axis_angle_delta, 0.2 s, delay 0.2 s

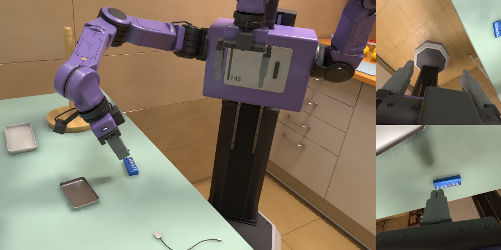R 562 -275 67, -27 36 -89, -81 -58 1, 0. L 423 -32 253, 0 0 -100, 0 -100 0, 94. Camera 1234 15 525, -87 -17 -46, -24 97 8

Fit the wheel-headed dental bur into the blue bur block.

right position: -0.2 0.6 -1.4; rotation: 0.85 0.52 0.06 8.4; gripper: 0.0
left position: 0.0 0.0 0.0
